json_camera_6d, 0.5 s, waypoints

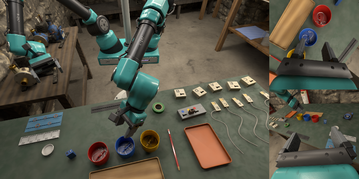R -395 -74 660, 61 68 -40, -79 48 -39, 94. L -39 148 548, -38 82 42, -59 -57 57, 53. Camera 633, -6 -68 -73
{"right": {"position": [-0.395, -0.074, 0.660], "rotation": [0.076, -0.556, -0.828, -0.787, 0.476, -0.392], "gripper": 0.094}, "left": {"position": [-0.039, 0.148, 0.548], "rotation": [-0.710, 0.033, -0.704, -0.593, -0.567, 0.571], "gripper": 0.053}}

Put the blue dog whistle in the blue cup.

{"right": {"position": [-0.395, -0.073, 0.660], "rotation": [0.076, -0.556, -0.828, -0.787, 0.476, -0.392], "gripper": 0.094}, "left": {"position": [-0.023, 0.077, 0.564], "rotation": [-0.649, -0.079, -0.757, -0.595, -0.567, 0.570], "gripper": 0.094}}
